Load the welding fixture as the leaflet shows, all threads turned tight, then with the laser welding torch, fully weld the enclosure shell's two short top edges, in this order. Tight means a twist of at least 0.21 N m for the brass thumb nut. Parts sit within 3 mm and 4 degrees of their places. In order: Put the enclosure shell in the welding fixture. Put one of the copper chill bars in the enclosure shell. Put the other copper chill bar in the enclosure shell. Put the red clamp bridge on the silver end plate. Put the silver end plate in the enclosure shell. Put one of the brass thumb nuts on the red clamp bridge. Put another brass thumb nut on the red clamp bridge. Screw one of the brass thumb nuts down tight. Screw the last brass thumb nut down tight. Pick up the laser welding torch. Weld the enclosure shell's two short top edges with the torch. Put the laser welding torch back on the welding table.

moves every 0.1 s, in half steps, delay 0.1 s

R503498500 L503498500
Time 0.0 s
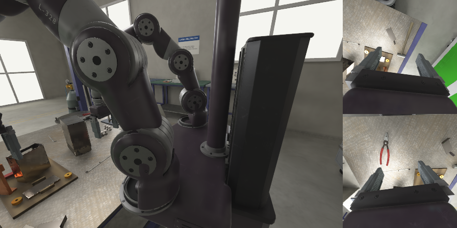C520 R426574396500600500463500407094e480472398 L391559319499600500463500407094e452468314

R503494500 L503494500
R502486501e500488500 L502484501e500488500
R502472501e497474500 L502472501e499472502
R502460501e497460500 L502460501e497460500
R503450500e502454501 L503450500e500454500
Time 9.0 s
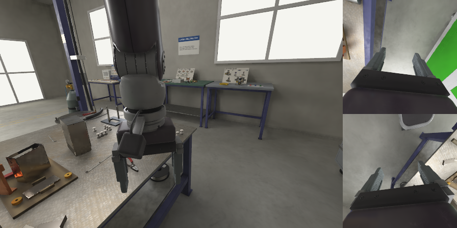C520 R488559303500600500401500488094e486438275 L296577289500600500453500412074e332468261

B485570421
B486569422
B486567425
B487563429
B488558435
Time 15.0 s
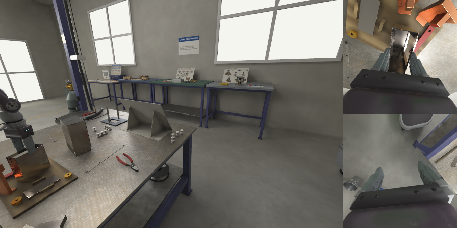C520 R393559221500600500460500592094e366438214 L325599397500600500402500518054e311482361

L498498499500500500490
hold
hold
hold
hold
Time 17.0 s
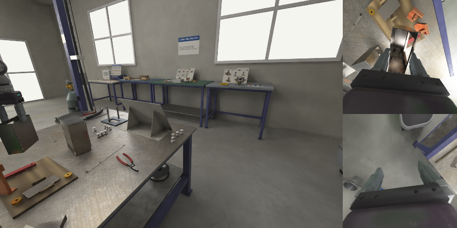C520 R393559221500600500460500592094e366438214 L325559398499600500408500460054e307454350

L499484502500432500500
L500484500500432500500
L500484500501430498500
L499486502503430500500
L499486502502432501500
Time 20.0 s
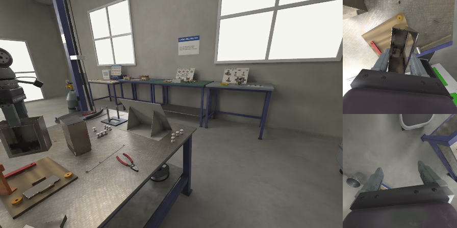C520 R431559193500600500459500591094e404438185 L361552372500600500541500409054e343452320

B533437502
B532440502
B530444502
B528449502
B524455502
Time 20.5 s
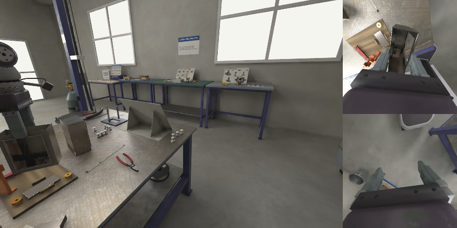C520 R459559172500600500458500591094e431438165 L387552351499600500542500409054e369452299

B520462502
B516470501
B511480500
B506489500
B504496501
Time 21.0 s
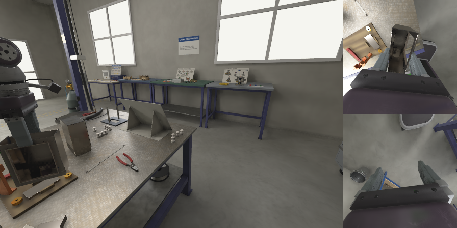C520 R471559163500600500458500591094e444438156 L400552341499600500542500409054e381452290

B507499502
B515500503
B524499505
B533498507
B540497509
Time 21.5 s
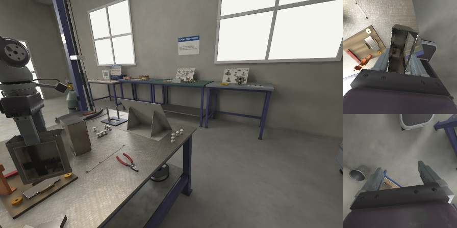C520 R479559168501600500457500590094e453438160 L405552345500600500543500410054e388452293

B547497510
B553497512
B559497513
L501496498 B563497514
B566497514
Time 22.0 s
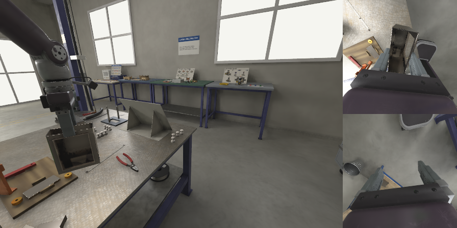C520 R503559181500600500453500589094e474438171 L422552356500600500547500412054e405452302

B568496515
B570496515
B570496515
B568496515
B566496515
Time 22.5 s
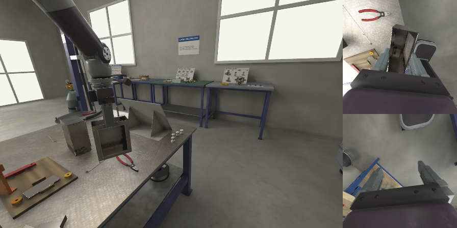C520 R540559205500600500448500586094e513438194 L448552374500600500552500415054e436452320

B563497514
B559497513
B553497512
B547497510
B540498508
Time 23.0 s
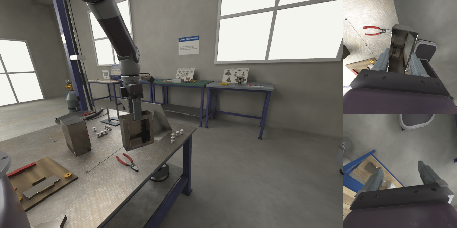C520 R566559224500600500444500583094e540438212 L467552389500600500556500417054e457452334

B533498507
B525498506
B517499504
hold
B504500501
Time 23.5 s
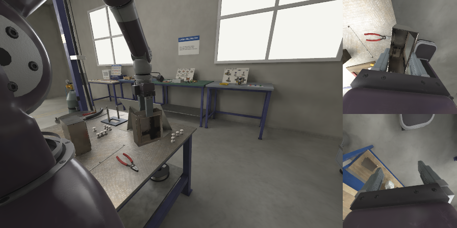C520 R576559232500600500443500582094e550438219 L474552395499600500557500418054e465452340

B507501502
B514502504
B521503505
B528504507
B534505508
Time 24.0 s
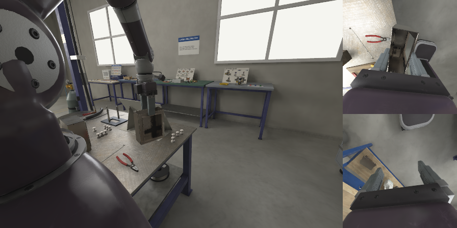C520 R581559238500600500442500581094e557438227 L477552400500600500558500419054e470452346

B540506510
B545506512
B550507513
B555508514
B560509515
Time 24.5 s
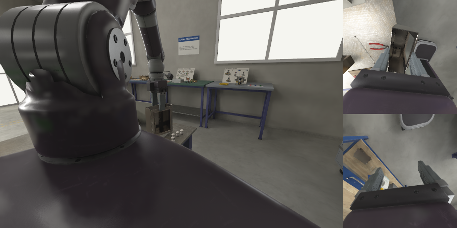C520 R598559260500600500438500579094e574438247 L488552417500600500562500421054e482452363

B563509516
B566510516
B568510517
B570510518
B571511518
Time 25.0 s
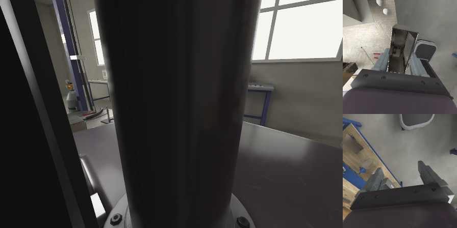C520 R622559292500600500434500575094e598438277 L502552442500600500567500425054e499452387

B571511518
B571511518
B571510518
B569510517
B567510517
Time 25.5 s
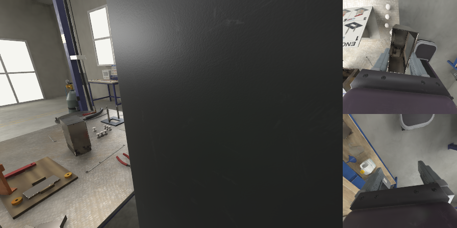C520 R644559328500600500429500570094e621438311 L515552470500600499571500430054e516452415

B564510516
B561509516
B556508515
B552508513
B548507512
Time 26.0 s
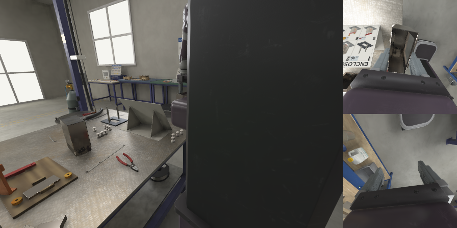C520 R661559359500600500425500566094e639438341 L524552494500600499575500434054e528452438

B543506511
B537505509
B530504507
B524503506
B517503505
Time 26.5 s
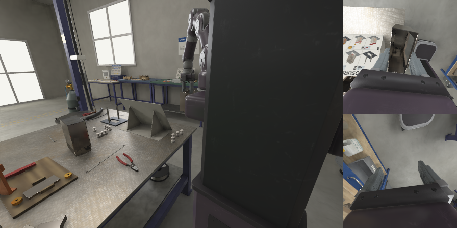C520 R670559377500600500423500564094e649438359 L529552508500600499577500436054e535452453

B511502503
hold
B504500502
B509500506
B517500510
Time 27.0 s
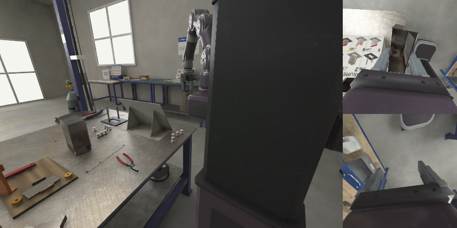C520 R672559381501600500422500563094e651438364 L529552510500600500578500437054e536452456

B525500514
B532500517
B538501521
B544501525
B549501528
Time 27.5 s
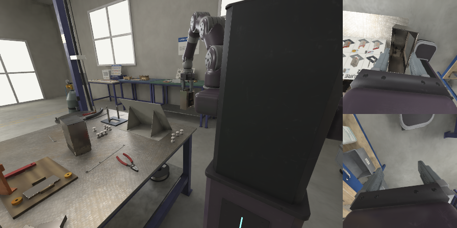C520 R679559399500600500419500559094e658438377 L529552520500600500581500442054e539452464

B554502531
B559502533
B563502535
B566502537
B568503539
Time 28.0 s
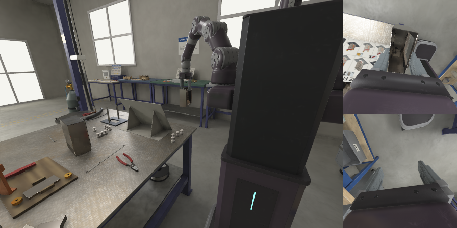C520 R692559440500600500412500547094e675438418 L527552540500600500588500453054e544452488

B570503540
B571503540
B572503540
B571503540
B570503540
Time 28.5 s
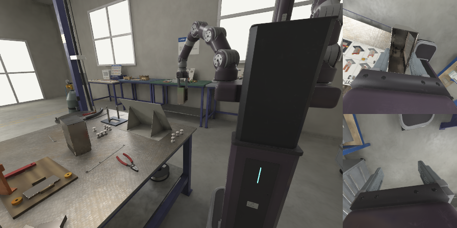C520 R699559487500600500406500534094e685438463 L522552562500600499594500466054e546452512

B567502539
B565502537
B562502535
B558502532
B553501530
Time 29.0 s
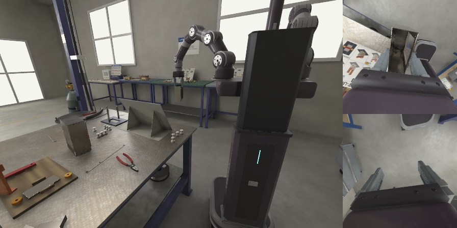C520 R699559530500600500402500522094e689438504 L514552581500600499598500479054e544452534

B548501527
B542501524
B536501520
B530501517
B523501513
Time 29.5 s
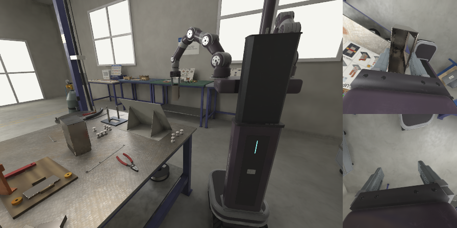C520 R697559555500600500401500514094e689438526 L508552591500600499599500486054e542452546

B516500509
B508500505
B504500503
B507500505
B515500511
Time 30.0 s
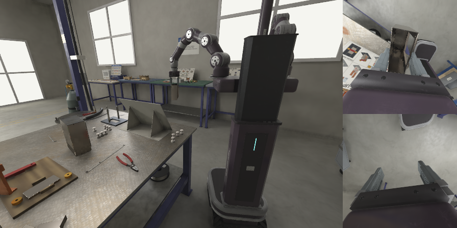C520 R696559562500600501401500511094e688438536 L506552593500600500599500489054e541452552

B523500518
B531500524
B539500529
B546501534
B552501539
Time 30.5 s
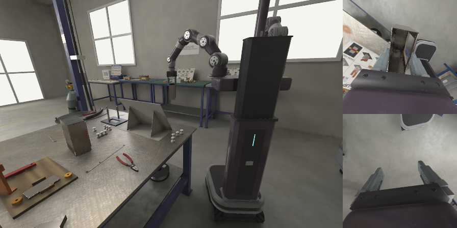C520 R691559583500600500400500504094e686438553 L499552599500600500600500497054e538452559

B557502544
B561502547
B565502549
B568502551
B569503553
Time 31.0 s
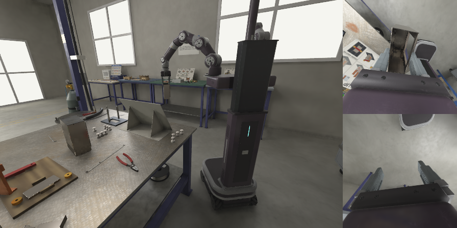C520 R673559628500600500401500485094e672438600 L482552609500600500599500515054e526452577

B570503554
B569502553
B568502552
B565502550
B562502547
